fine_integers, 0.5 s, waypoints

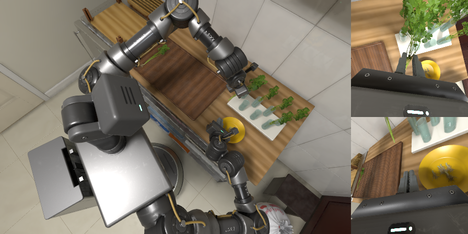R 487 -25 90, 64 55 -53, 41 -83 -37, 3. L 618 32 193, 49 -10 -86, -20 -98 0, 16. Base. Camera 138 -173 919, 18 31 -93, 87 -50 0
48667,-2461,8958,-23393,-3045,-10944,334,61832,3249,19314,29706,-3032,8023,1639,0,0,0

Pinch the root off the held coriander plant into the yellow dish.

50849,-7428,7804,-25629,-7037,-10710,500,65725,-3730,18885,24982,-7400,12434,1545,-1,-1,-15
